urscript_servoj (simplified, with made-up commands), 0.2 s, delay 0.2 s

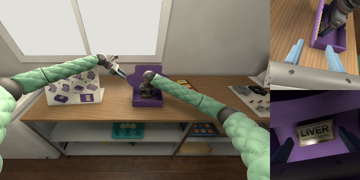R joints 56 32 -64 100 49 -92 59, 819 -99 866, 26 -1 -97, -2 -100 0, 102. L joints 78 42 -83 88 123 -57 -58, 870 86 1011, -4 -77 -64, -100 2 4, 50. Torso joints 712. Base. Head 0 40. Camera 151 1 1479, 76 0 -65, 0 -100 0
right: servoj([0.9715, 0.5667, -1.1204, 1.7517, 0.8606, -1.6056, 1.0267])
right: rq_move(19)
left: servoj([1.3554, 0.7285, -1.4490, 1.5300, 2.1420, -0.9963, -1.0136])
left: rq_move(139)
set_torso([0.712])
set_base([0.000, 0.000, 0.0000])
set_head([-0.0009, 0.6992])

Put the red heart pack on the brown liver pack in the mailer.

right: servoj([1.0188, 0.6463, -1.0679, 1.8429, 0.9491, -1.6732, 1.0020])
left: servoj([1.3566, 0.7282, -1.4491, 1.5306, 2.1417, -0.9965, -1.0121])
set_base([0.000, 0.000, -0.0001])
set_head([0.0018, 0.6990])
